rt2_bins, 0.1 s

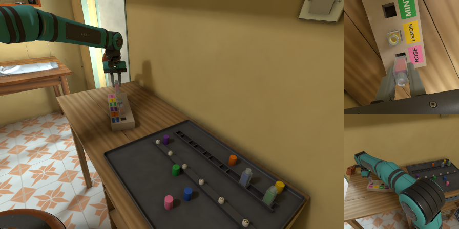R 748 294 871, 0 -1 -100, -91 41 0, 21. Camera 289 -605 1278, 60 61 -51, 73 -68 5

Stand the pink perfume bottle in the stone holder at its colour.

0 128 128 127 128 128 128 217
